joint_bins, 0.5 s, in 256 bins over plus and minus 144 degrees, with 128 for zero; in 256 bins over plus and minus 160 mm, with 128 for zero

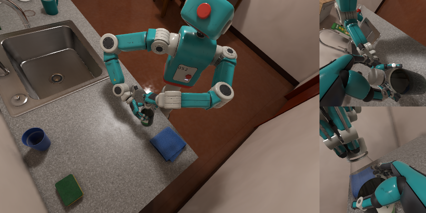R joints -1 75 -36 112 10 26 123, 275 -140 111, -2 98 -22, 100 2 0, 59, tips 10 -5 81, 16 65 83, 4 61 84, -7 62 81, -18 60 72. L joints 91 -4 -86 71 117 -70 -55, 270 -142 182, -1 -1 -100, 58 82 -1, 46, tips 10 -2 81, 15 -55 83, 5 -62 83, -7 -27 40, -15 -27 36. Torso joints 469. Camera 644 -200 787, -52 14 -85, -11 97 22

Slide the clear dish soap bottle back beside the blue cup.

128 128 128 128 128 128 128 175 128 128 128 128 128 128 128 128 128 128 128 128 128 128 128 128 128 128 128 128 128 128 185 128 127 128 128 137 130 128 129 128 128 128 130 129 129 129 128
